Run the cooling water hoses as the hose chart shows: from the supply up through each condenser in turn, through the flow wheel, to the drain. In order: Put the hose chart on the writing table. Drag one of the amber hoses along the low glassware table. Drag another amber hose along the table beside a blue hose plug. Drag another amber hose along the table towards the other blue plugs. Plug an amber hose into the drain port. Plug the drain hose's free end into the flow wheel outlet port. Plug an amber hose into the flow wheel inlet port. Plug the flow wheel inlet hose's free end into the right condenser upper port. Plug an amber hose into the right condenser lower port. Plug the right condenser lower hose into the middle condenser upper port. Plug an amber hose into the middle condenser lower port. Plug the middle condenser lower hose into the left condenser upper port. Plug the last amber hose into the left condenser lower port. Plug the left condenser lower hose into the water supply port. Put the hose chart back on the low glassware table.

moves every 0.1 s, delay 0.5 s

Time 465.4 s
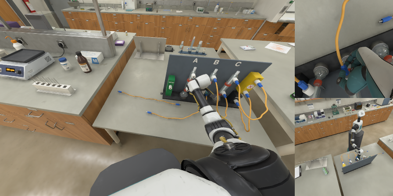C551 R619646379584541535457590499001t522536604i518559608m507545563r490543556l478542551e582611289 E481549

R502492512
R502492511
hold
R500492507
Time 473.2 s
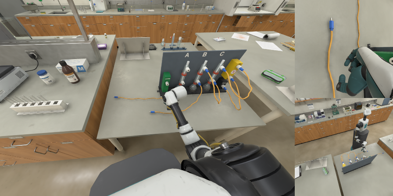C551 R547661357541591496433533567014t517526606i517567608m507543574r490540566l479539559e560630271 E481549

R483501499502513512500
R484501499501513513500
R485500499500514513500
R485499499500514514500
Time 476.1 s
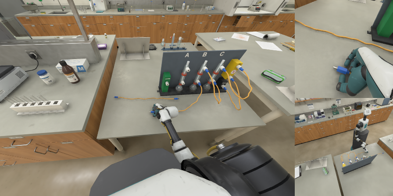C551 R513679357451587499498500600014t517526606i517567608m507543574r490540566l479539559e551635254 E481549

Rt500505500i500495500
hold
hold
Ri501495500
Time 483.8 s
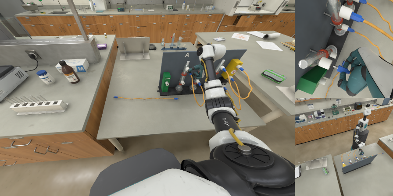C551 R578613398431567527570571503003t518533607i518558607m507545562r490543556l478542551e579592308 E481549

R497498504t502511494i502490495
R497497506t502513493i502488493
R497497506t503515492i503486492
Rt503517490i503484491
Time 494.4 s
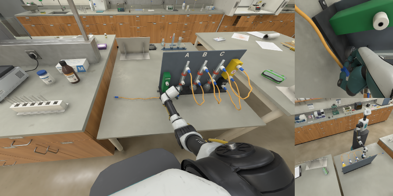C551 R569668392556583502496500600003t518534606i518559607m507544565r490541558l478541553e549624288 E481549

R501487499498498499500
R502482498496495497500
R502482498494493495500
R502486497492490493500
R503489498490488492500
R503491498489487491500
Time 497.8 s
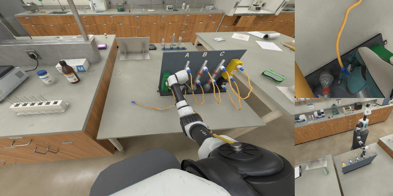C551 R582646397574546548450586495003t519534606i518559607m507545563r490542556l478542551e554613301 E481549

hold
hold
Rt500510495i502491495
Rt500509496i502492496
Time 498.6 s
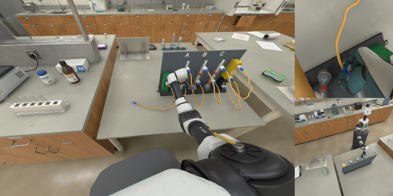C551 R582646399574546549451587494003t519534606i518559607m507545563r490543556l478542551e553612303 E481549

hold
hold
Rt500510495i502491495
Rt500508496i501492496
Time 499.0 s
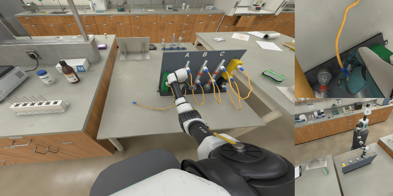C551 R582646399574546549451587494003t518534606i518559607m507545563r490543556l478542551e553612303 E481549

hold
hold
hold
Rt500509495i502491496
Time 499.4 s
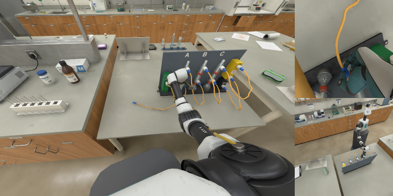C551 R582646399574546549451587494003t518534606i518559607m507545563r490543556l478542551e553612303 E481549

Ri502492496
R500498499500498500500
R500498500500496500500t500508496
R500498500500495500500
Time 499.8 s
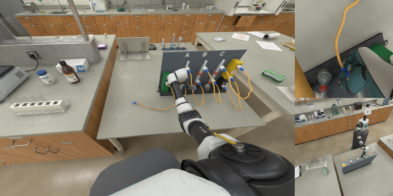C551 R582646399574546549451587494003t518534606i518559607m507545563r490543556l478542551e553612303 E481549

R500498500500495500500
R500498500
R499498501
R499498503
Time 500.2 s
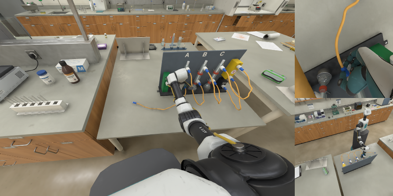C551 R582646399573546550451587493003t518534606i519559607m507545563r490543556l478542551e554612302 E481549

R498498504
R499498504
R499498504
R499496504
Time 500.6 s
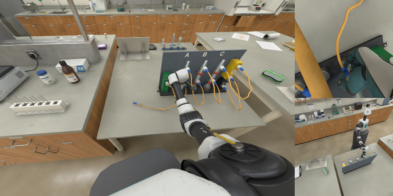C551 R582646400571546554451587490003t518534606i519559607m507545563r490543556l478542551e554612302 E481549

R498496504
R498495506t500509495i501491495
R499495507t500511494i501489494
Rt500513493i502487493
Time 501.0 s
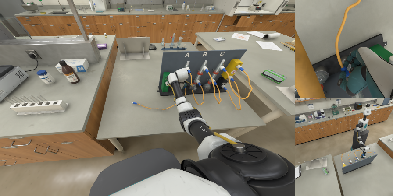C551 R582646402571546554451587490003t518534606i519559607m507545563r490543556l478542551e553610304 E481549

Rt500515492i502485492
Rt500517491i503483491
Rt500519489i501482489
R499496502
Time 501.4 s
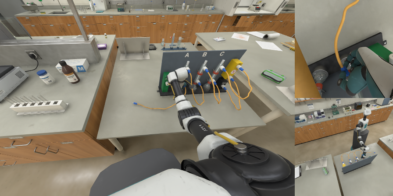C551 R581646404571546554451587490003t519534605i519559607m507545563r490543556l478542551e552609307 E481549

hold
hold
R499494504
R499494506
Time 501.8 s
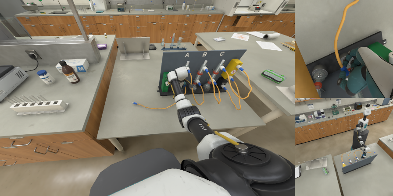C551 R582646404571546554451587490002t519535605i521559607m507545563r490543556l478542551e552608307 E481549

R499493509
R499493512
R499493512
hold
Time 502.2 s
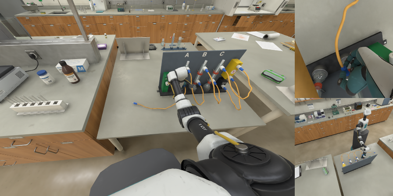C551 R582646404571546553451587489002t519535605i519559607m507545563r490543556l478542551e551608307 E481549

hold
hold
R498495501
R498497497
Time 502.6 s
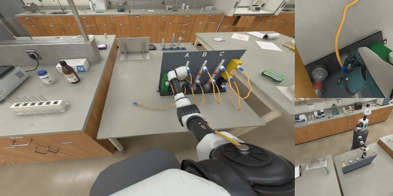C551 R582646406571547553451587489001t521536604i519560608m507545563r490543556l478542551e550606310 E481549

R498498495
R498499495
R498499495
hold
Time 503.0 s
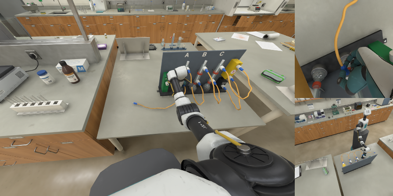C551 R582646407571547553451587489001t521536604i519560608m507545563r490543556l478542551e550606309 E481549

hold
Rt501514493i503485491
Rt500505497i501494497
Rt500499500i500501500
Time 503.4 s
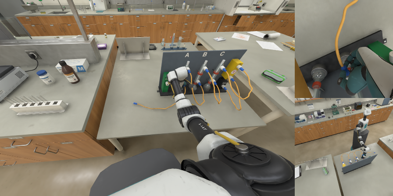C551 R582646405570546554451587490001t520536605i519559608m507545563r490543556l478542551e551608306 E481549

Rt500497500i500503500
Rt500495500i500505499
Rt499491500i499508499m500499505r500498504l501498503
Rt498491501i499506499m500500506r500499503l500499503
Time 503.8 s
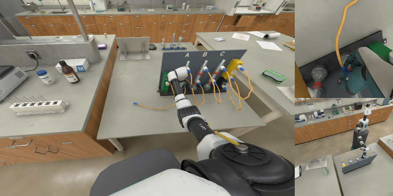C551 R582646405571546554451587490001t519536605i518560608m507545563r490543556l478542551e551608306 E481549

Rt498496501i499503500m500500506r500498507l500499504
R499497498m499500506r500499504l500499502
R496495494m499499505l501498504
R491492488t500501500r500500502
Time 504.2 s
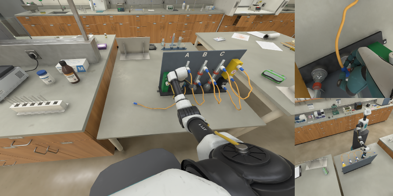C551 R581646404571546554451587490010t519530606i518565608m507544564r490542556l478542551e552608306 E481549

R486489481m500500502r500500502l501499504
R481487478r500500502l501500502
R471489479r500500502
R463491483500500500500r500500502
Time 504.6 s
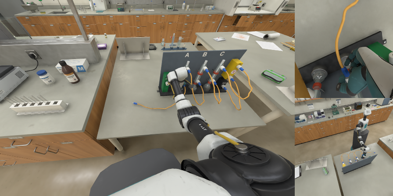C551 R581646404571546554451587490015t517526607i517568608m506544572r490540562l478540556e552609306 E481549

R462495490
R466497495
R474498497
R481498497
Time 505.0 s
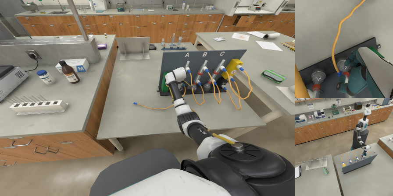C551 R573642396570546554451587490015t517526607i517568608m506544574r490540565l479539559e550615300 E481549

R490498497
hold
hold
hold
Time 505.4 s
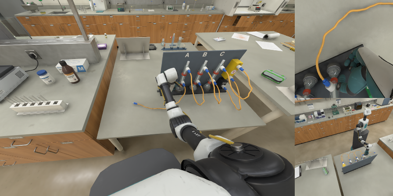C551 R559641393570546554451587490014t517526607i517568608m506544574r490540566l479539559e541617298 E481549

hold
R499498499 B500501501
B498505510
B494513527
B490521544
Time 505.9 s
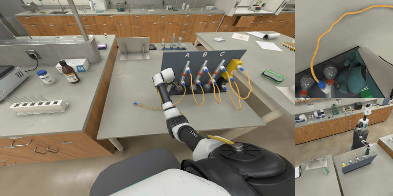C551 R557641393570546554451587490014t517526607i517568608m506544574r490540566l479539559e539617298 E481549

B487526555
B486528558
B487527556
B490521544
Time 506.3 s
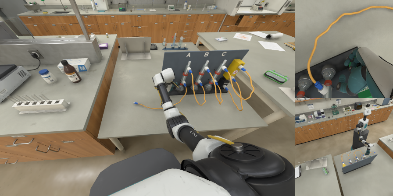C551 R556641392570547554451586490014t517526607i517568608m506544574r490540566l479539559e537617297 E481549

B493513528
hold
hold
hold
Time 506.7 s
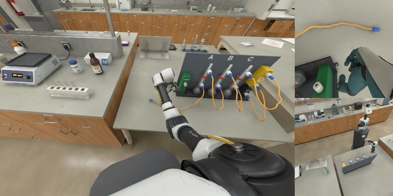C551 R557640393570546554451587490014t517526607i517568608m506544574r490540566l479539559e539617298 E481549

hold
hold
hold
hold
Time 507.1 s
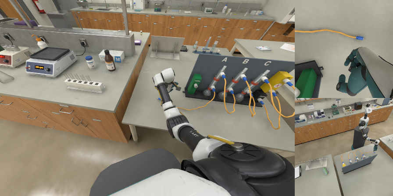C551 R557641393570546554451587490014t517526607i517568608m506544574r490540566l479539559e539617298 E481549

hold
hold
hold
hold
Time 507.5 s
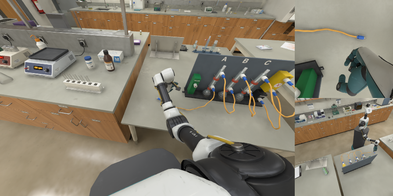C551 R556641393570546554451587490014t517526607i517568608m506544574r490540566l479539559e539617298 E481549

E486500
E459500
E425500
E398500
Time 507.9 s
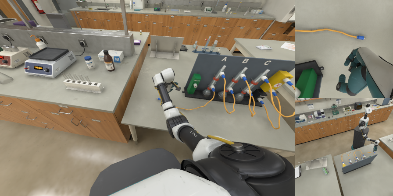C551 R557641393570546554451587490014t517526607i517568608m506544574r490540566l479539559e539617298 E481549

E389500
E400500
E429500
hold
hold
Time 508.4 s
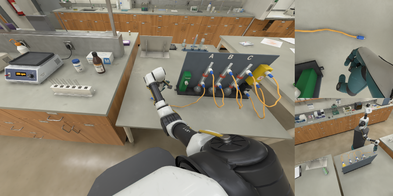C551 R513641402554546570455587478014t517526607i517568608m506544574r490540566l479539559e520617305 E466549

hold
hold
hold
hold
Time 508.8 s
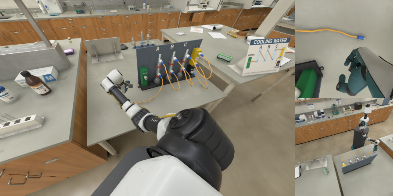C550 R454641396528546584465587464014t517526607i517568608m506544574r490540566l479539559e492617307 E446549

hold
R500493498500502502500
R499489497500505504500
R497491496500508507500
R496497494500511509500
R495502493499513511500
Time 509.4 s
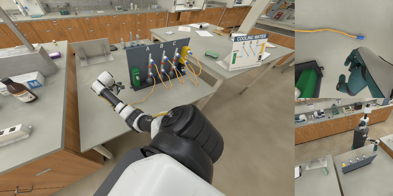C550 R448641394525546585466586463014t517526607i517568608m506544574r490540566l479539559e490617307 E445549

R494505492499514512500
R494507492499515513500
R495508492498515513500
R495508492498515513500
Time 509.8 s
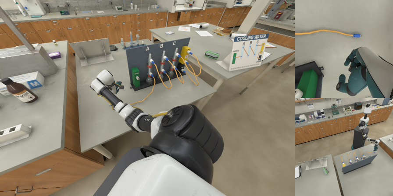C550 R447639393530549582455583467014t517526607i517568608m506544574r490540566l479539559e489617307 E445549

R495509492498515512500
R494510492498515512500
R494510492497515512500
R494509492497515512500
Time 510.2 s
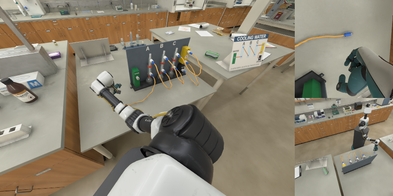C550 R445643389537557574435572477014t517526607i517568608m506544574r490540566l479539559e490618306 E445549

R495509493497515512500
R495508493497515513500
R495507493497515512500
R495507493497516512500
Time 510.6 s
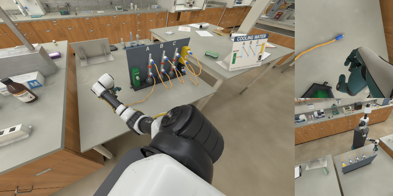C550 R443648386541566563419559491014t517526607i517568608m506544574r490540566l479539559e491620304 E445549

R495507494496516512500
R496506494496515512500
R497506495497515512500
R497505495497515512500
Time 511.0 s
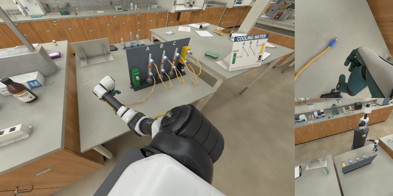C550 R441652383541576550410543507014t517526607i517568608m506544574r490540566l479539559e493621303 E445549

R497504496497515512500
R497504496496515512500
R497504496496516511500
R498503497496516511500
